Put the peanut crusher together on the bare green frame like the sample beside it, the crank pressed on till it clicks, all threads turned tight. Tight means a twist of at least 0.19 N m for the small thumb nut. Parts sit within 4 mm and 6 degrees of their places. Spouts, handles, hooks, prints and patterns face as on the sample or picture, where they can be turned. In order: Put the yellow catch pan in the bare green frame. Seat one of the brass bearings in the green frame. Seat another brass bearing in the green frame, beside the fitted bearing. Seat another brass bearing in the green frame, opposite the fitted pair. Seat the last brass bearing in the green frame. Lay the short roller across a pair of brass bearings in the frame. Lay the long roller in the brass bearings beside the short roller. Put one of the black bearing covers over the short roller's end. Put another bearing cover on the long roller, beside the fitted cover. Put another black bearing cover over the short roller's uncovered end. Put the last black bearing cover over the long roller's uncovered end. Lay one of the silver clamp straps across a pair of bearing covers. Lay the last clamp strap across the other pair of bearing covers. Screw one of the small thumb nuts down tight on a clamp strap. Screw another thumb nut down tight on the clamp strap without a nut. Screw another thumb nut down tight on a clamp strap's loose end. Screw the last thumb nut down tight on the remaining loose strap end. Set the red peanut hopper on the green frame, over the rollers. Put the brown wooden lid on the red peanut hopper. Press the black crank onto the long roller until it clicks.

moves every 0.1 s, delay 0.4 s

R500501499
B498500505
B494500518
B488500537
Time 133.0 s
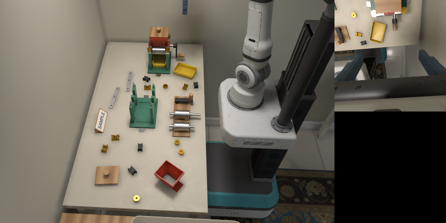C551 R519697568499600501506499600110e577623493

R500500497 B483499557
B479499574
R498501498 B475499588
R497502498 B469501600
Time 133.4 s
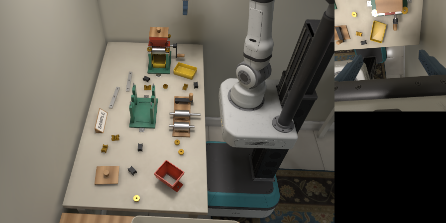C551 R519697565499600500503500600110e579623492

B468504604
R502500498 B475509598
B481511594
B488513581
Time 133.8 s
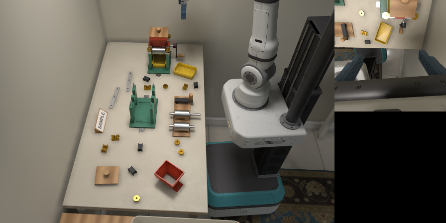C551 R515698556500600500490500599110e585623492

hold
R499501498
hold
hold
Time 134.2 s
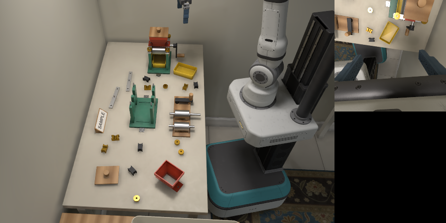C551 R515697549499600500480500598110e590623492

hold
hold
hold
hold
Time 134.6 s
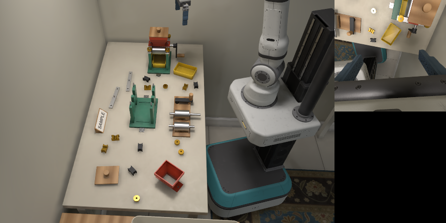C551 R514697547499600500476500597110e591623492

R499501499
R499501498500500500460 B500500500
R501503498500499500460
R507506499500497500460
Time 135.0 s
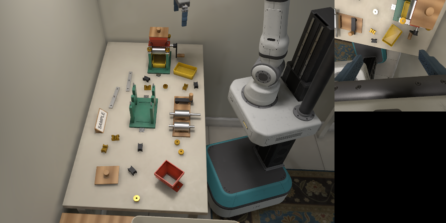C551 R512697545499600500474500596110e590623493

R513517500500493500460
R518532500500488500460
R523545500500485500460
R525555500500482500460
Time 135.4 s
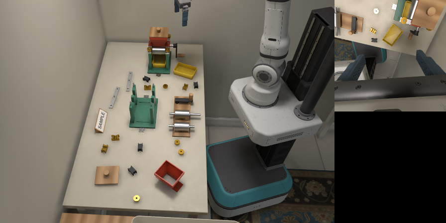C551 R514698545499600500471500596091e592623493

R524560499501480499460
R522562499501480499500
R519563499500480500500
R516564499500480500500
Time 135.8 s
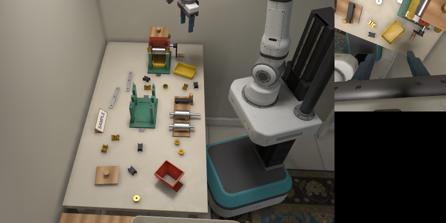C551 R523716545499600500452500587055e593622492

R513563499501480500500
R510562499501480500500
R507554499500483500500
R504542499500487499500
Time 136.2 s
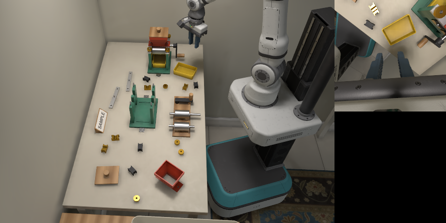C551 R532743546499600500428500569024e587624498

R501528498501492500500
R500516498501495500500
R499508498
R499505499500499500500
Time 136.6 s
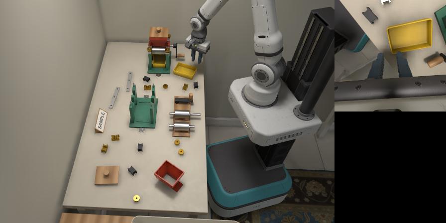C551 R535765546500600500413500549024e574629510

hold
hold
hold
hold
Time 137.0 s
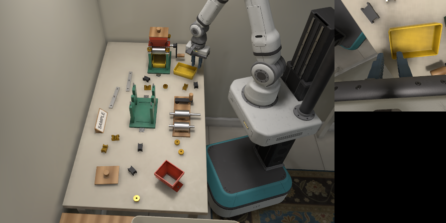C551 R535770546500600500410500544024e571631513

R499501498
R498502497
hold
hold
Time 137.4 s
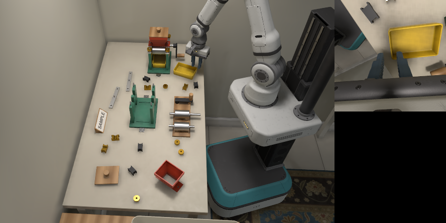C551 R535770546500600500410500544024e571631513

hold
R499507499500499500500
R499513500500498500500
R499518501500498499500
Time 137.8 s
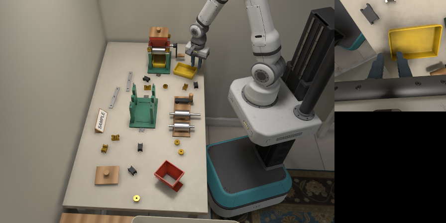C551 R535770546500600500410500544024e570631513

R499520500500498499500
R499518499
R499514498
R500508498
